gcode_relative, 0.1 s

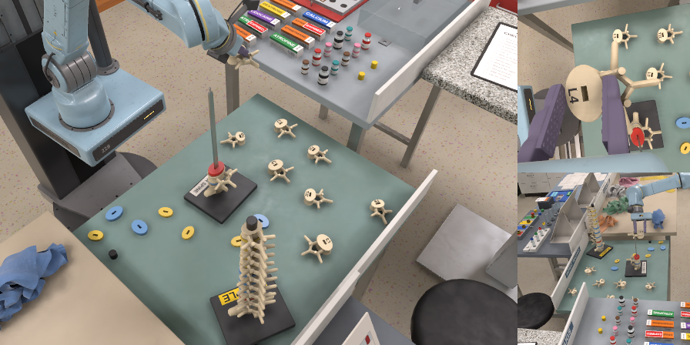R 561 138 359, 2 68 -73, 100 -3 0, 34. Base. Camera 1070 -514 967, -35 51 -78, 81 59 2

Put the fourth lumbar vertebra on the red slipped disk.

G91 G1 X5.8 Y-21.7 Z10.9 A0.0 B0.0 C0.0 S0.1
